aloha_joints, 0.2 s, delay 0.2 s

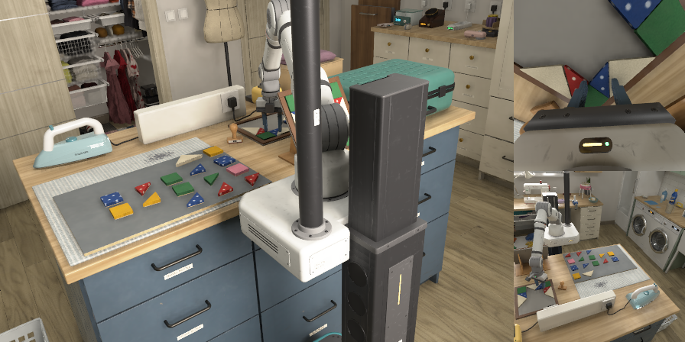R joints 23 51 83 0 46 22, 639 -243 23, 0 0 -100, -71 -71 0, 45. Torso joints 593. Base. Camera -760 692 683, 77 -46 -45, -55 -83 -8
[0.398, 0.896, 1.443, 0.005, 0.803, 0.382, 0.41, 0.593, 0.000, 0.000, 0.000]

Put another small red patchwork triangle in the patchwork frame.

[0.352, 0.782, 1.571, 0.006, 0.789, 0.403, 0.47, 0.593, 0.000, 0.000, 0.000]
